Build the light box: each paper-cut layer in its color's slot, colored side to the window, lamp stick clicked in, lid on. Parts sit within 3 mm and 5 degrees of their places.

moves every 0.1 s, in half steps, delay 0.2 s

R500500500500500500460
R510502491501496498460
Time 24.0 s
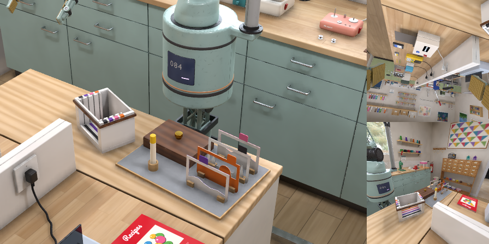C535 R384718708467552421593503463176e448562778

R525506478503490497460
R546510462507484494460
R567514452509478493460
R577516448510472495460
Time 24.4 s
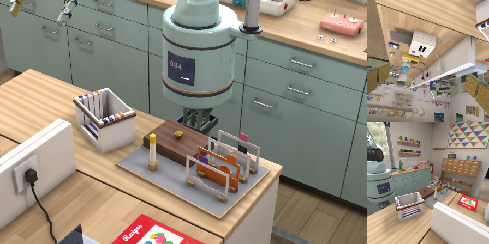C535 R387719705471553420595502467155e449562777

R575516449511466500460
R566516454512462502460
R558514458513460505460
R553512462512460507460
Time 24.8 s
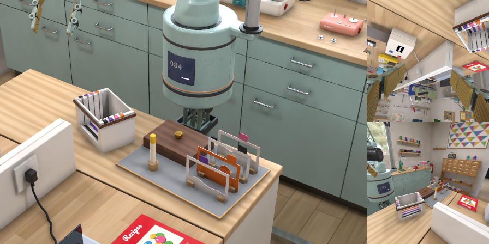C535 R402722695488560421599503487097e452561771

R550512463512462509460
R549512467510462508461
R546510468509462510500
R544510469508464512500
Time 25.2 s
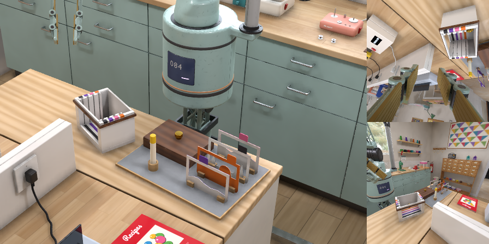C535 R413725687506567426598509516039e455561765

R544510469510464512500
R544510469510464514500
R541508470508464514500
R541508470505464515500
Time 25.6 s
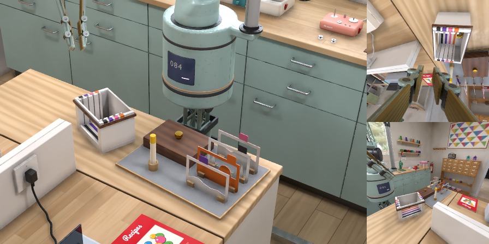C535 R423727680518573435590515542022e457561758

R539508470505464515500
R541510470505464515500
R540508472504464517500
R538508472504464517500
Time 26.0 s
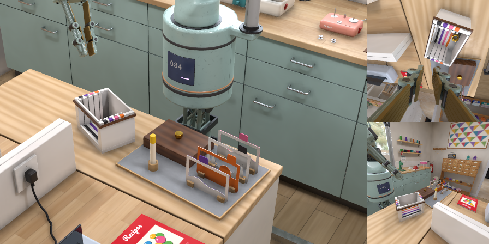C535 R432729674526579444573522565022e461560752

R540508472504466517500
R540510472502466518500
R538508472500466517500
R538508472500464517500
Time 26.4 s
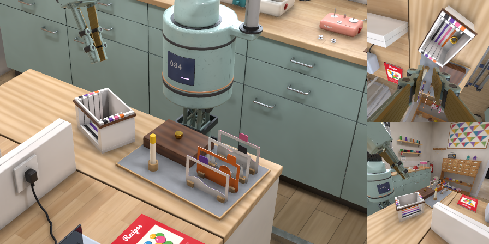C535 R440731668529584455550527582022e466560745

R536508471499466519500
R540508472497466518500
R540508474497466518500
R538508472496466518500
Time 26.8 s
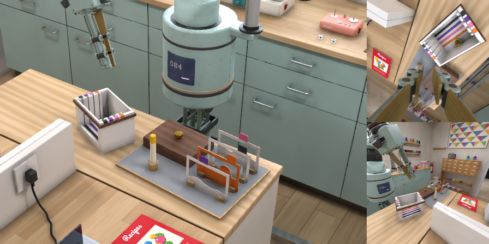C535 R448733661527589462523532592022e471560739

R538508472496466518500
R538508472496466518500
R538508472496466518500
R538506472494466517500
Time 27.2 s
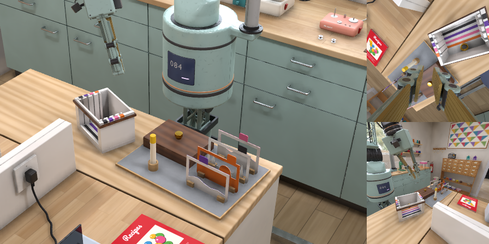C535 R456735656525591467498535594022e477560735

R538506474492464516500
R536508471492464516500
R538508472492466516500
R538508472492466516500
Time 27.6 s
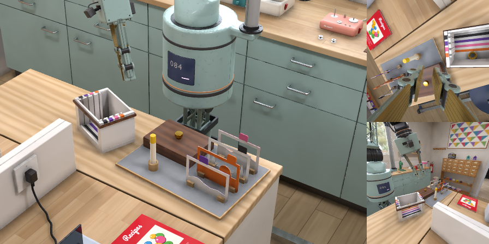C535 R465737650520593469466536587022e483560730

R538508472492466516500
R538508472492466516500
R538508472493464514500
R538508472493464514500
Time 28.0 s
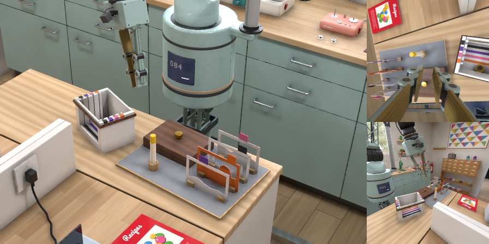C535 R473739643516594470441534573022e488560726

R539508470493464514500
R541508470491464514500
R539506470491466514500
R537508469491466514500
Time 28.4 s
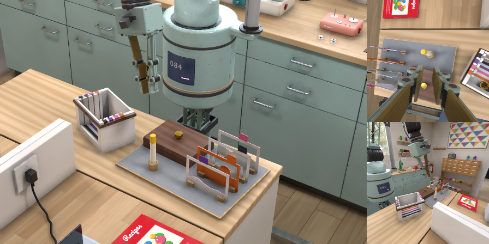C535 R480740638514594469422530556022e493561722

R541506470491464512500
R539506470491464512500
R539506470492464510500
R542508469492462510500
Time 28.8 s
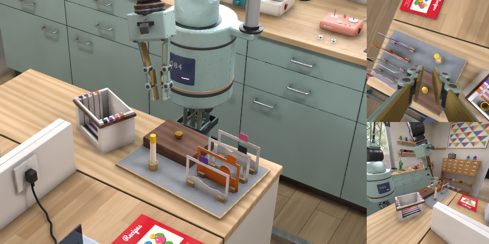C535 R489742632512594467408523532022e497562717

R540508468492462510500
R542508469492462510500
R544506469493462508500
R544508467492462505500
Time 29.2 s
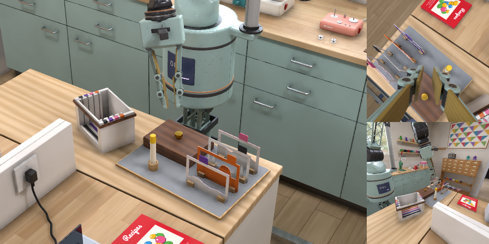C535 R497744625513593466401516504022e501564712

R542508467492462505500
R542508467490462505500
R547506466490462503500
R547508464489462500500
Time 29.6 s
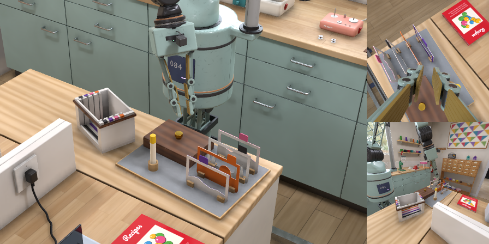C535 R506746619517593466403509475022e504567707

R548510463490462498500
R551510461488462498500
R553510460487462495500
R559512456486464493500
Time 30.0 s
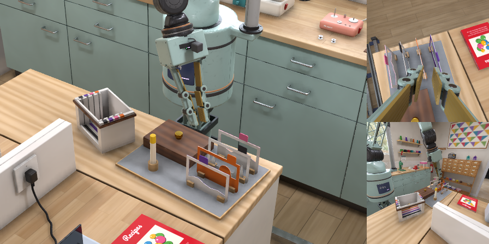C535 R518749610526591466416504446022e506570700

R563514451486468491500
R565518452486474491500
R560522454489480489500
R547518464493488491500
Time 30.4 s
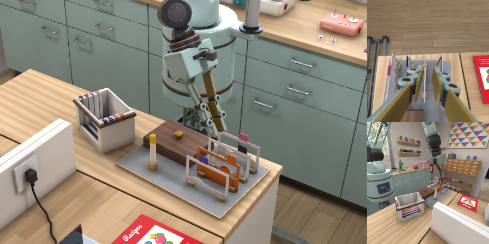C535 R529751602536587467431501428022e507576691

R530514477494494493500
R517508489
hold
hold
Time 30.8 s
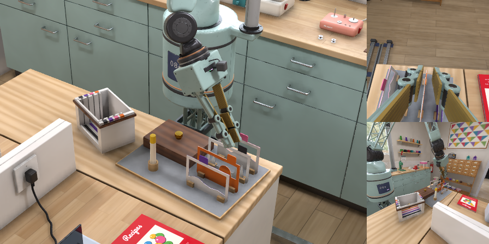C535 R540755594543584467439500421022e509583682

hold
R499502497
R501512498
R503526499
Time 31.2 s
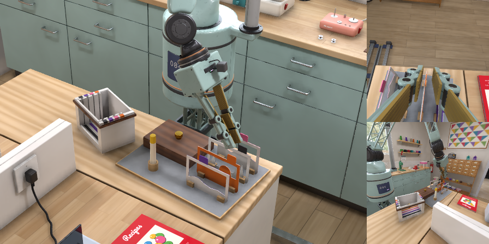C535 R540756594544583466439500421022e509583682

R503538499
R503544499
R500540500
R500530500
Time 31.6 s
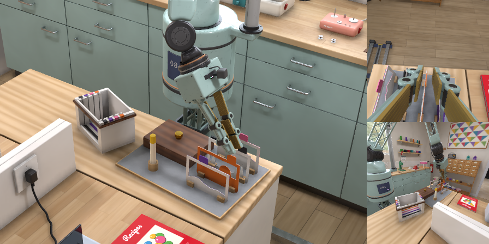C535 R540762594544583466439500421022e509586678

R500520500
R500512500
hold
hold
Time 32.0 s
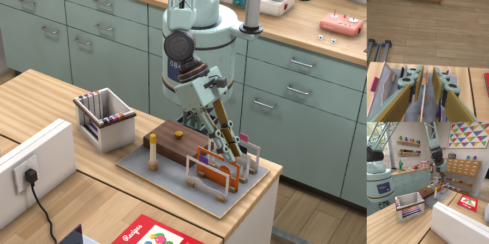C535 R541768594544583466439500421022e508591673

R500500500
hold
R500500500500500500478
hold
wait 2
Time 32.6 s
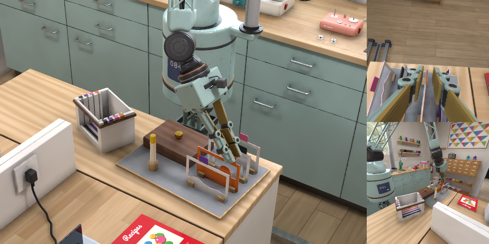C535 R541768594544583466439500421020e508591673

hold
hold
R500498500
R500486500
R499468502
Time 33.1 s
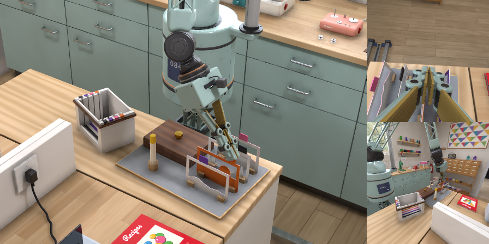C535 R541768594544583466439500421001e508591673

R494438504
R486418510
R465418525
R444430541503502499500
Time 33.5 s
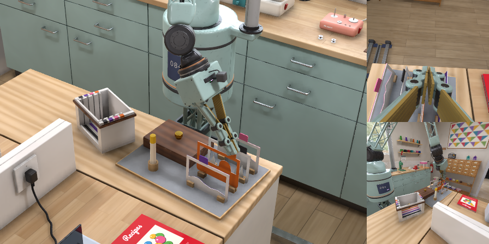C535 R540763594544583465439500421001e508587678

R428448554501504498500
R419460562501506498500
R417472563503508499500
R415478562504510501500
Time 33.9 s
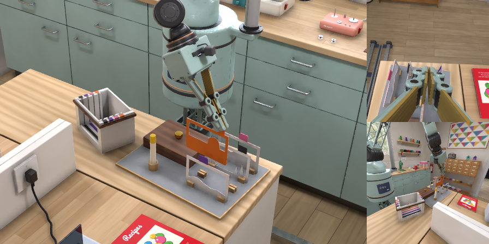C535 R530746602543583464437499422001e503575693

R415482562504510501500
R414484564504510501500
R412484565504510501500
R414484564504510501500
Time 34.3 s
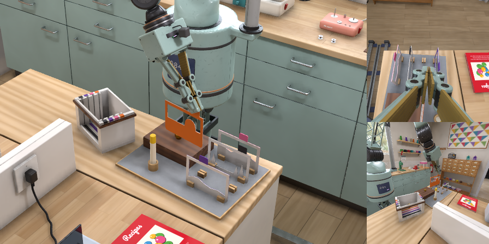C535 R512740615541582461431500427001e495569705

R414484564503510503500
R414484564503508503500
R413484566504508501500
R414484564504510501500
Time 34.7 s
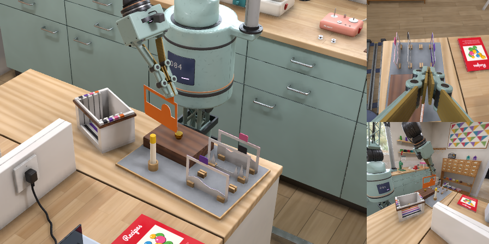C535 R496736626539582458427500432001e487564717

R414486564504510501500
R414486564504510501500
R412490563504510501500
R413494561504510501500
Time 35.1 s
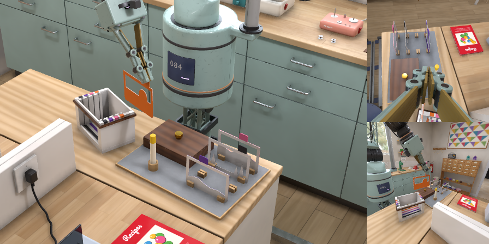C535 R478732640536582456422500437001e480561729

R421502558
R432508549503504503500
R456516531
R477520517
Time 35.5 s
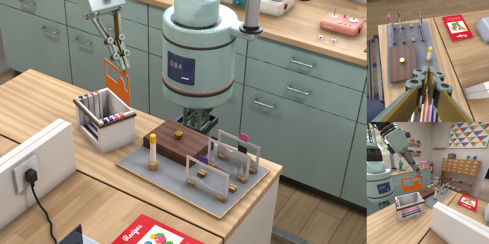C535 R458730655533582454418501443001e473560738

R492516505
hold
hold
hold
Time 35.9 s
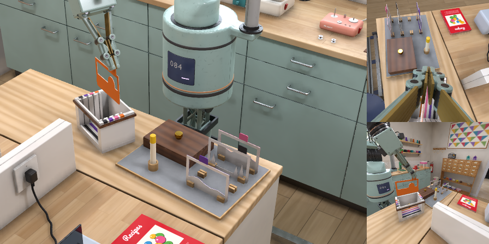C535 R452733659532583454418500443001e469561738

R498514499
R498526499
R499538497
R500540500
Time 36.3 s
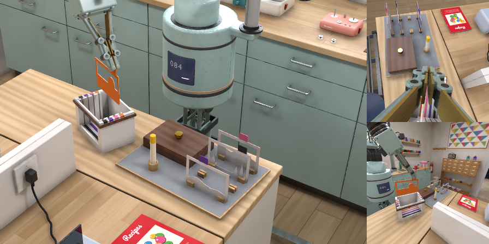C535 R452734659531583454418500443001e468561738

R500546500
R500552500
R502562501
R500570500
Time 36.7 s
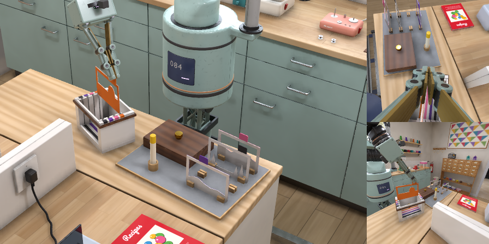C535 R451743659532583454418500443001e462566732

R499570502
R500566500
R500556500
R500544500
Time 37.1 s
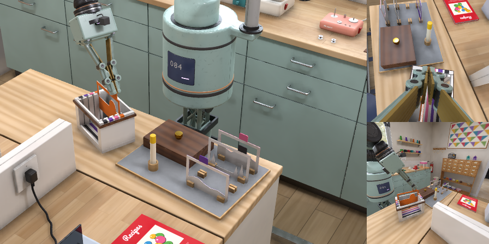C535 R452757659532583454417501443001e451575722

R499528502
R500514500500500500500
R500504500
hold
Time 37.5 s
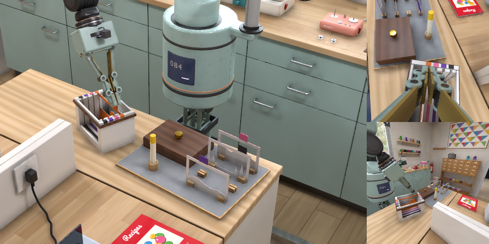C535 R452767659532583454417500444001e445581716

hold
R500502500500500500516
hold
hold
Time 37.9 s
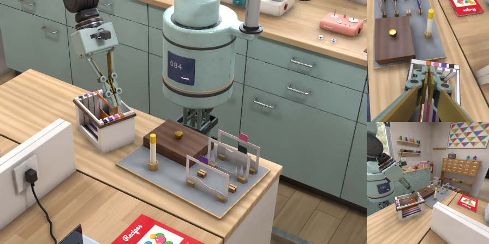C535 R452767659531583454417500444001e444582716

hold
hold
hold
R500492500
R500478500
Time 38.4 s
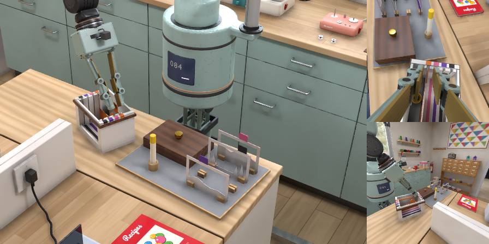C535 R452767659532583454417500444022e444582715

R501462503500496500500
R501450503500490500500
R504450508500480500500
R508458514501470498500
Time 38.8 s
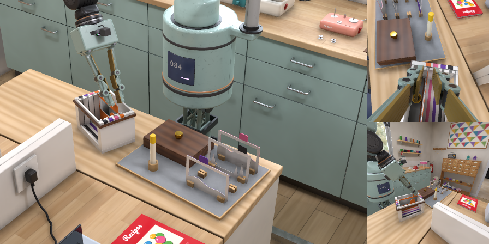C535 R452763659532583454418500443022e447579718

R509472521501468498500
R510482525501470498500
R511490523499476497500
R508496518501484498500
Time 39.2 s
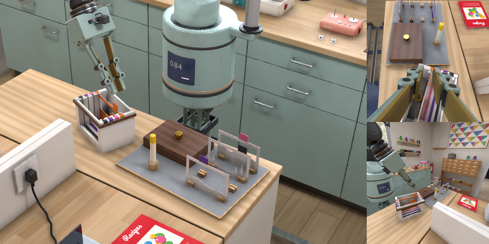C535 R453754662539583461429500429022e452574724

R505498510
R502498505500498500500
hold
hold
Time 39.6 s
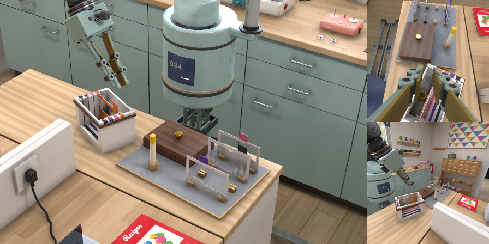C535 R455753666544583466439500421022e452573725

hold
B500502500
B500507500
B500516500
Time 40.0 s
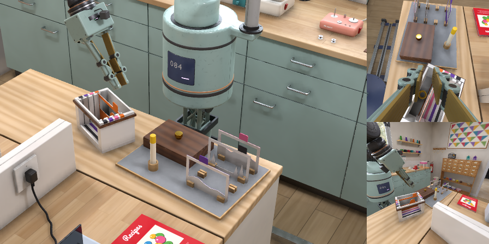C535 R455752666544583466439500421022e451573725

B500525500
B500533500
B500541500
B500548500
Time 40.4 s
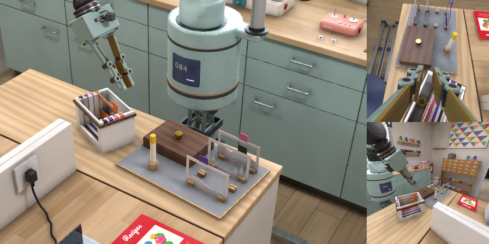C535 R461752662544583466439500421022e456574722

B500553501
B500558501
B500562500
B500565500
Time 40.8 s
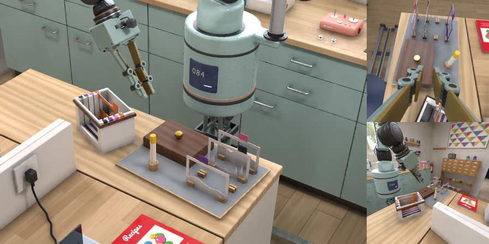C535 R479752650544583466439500421022e473574711

B500567500
B500568500
B500568500
B500567501
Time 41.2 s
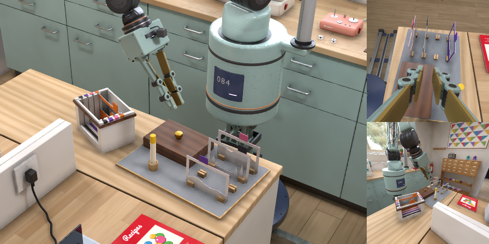C535 R502752635544583466439500421022e496573696

B500564501
B501560500
B501556500
B500551500
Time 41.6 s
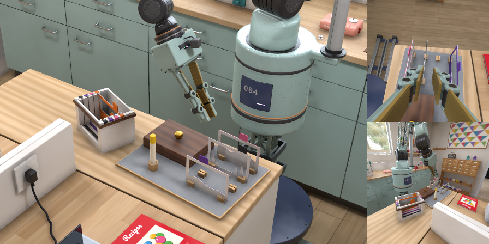C535 R526752620544583466439500421022e520573681

B500544500
B500536500
B500529500
B500521500
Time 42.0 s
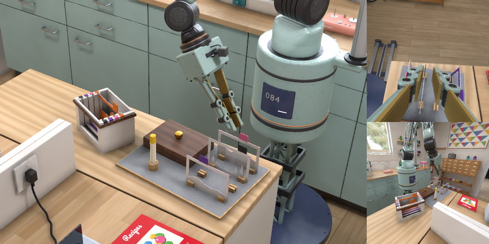C535 R541752609544583466439500421022e538573669

B500512500
hold
hold
hold
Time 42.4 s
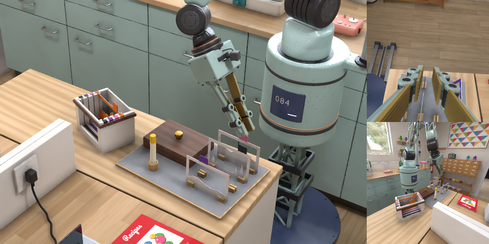C535 R549753604544583466439500421022e546573663

hold
hold
R500516500
R502534501
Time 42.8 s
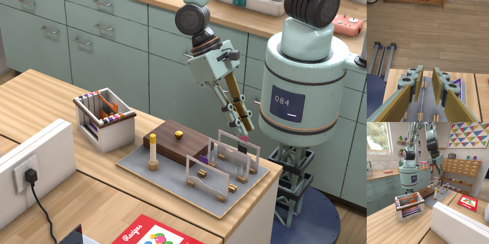C535 R549752604544583466439500421022e546573663

R500552500
R501556503500502500500
R501552503
R501542503
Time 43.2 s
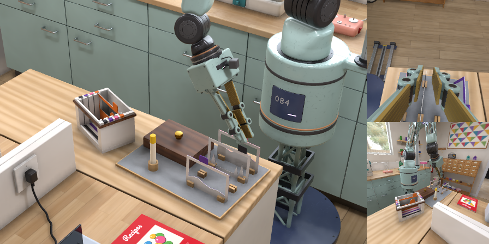C535 R549760605545583466439500421022e541578659

R500524500
R500514500
hold
hold
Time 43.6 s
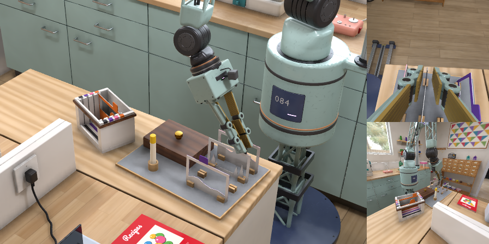C535 R549768605545583465438500421022e535584654

hold
hold
R498500499500500500478
hold
hold
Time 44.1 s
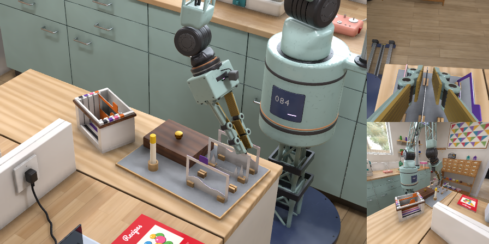C535 R549768605544583466438500421022e535584654

hold
hold
hold
R500492500
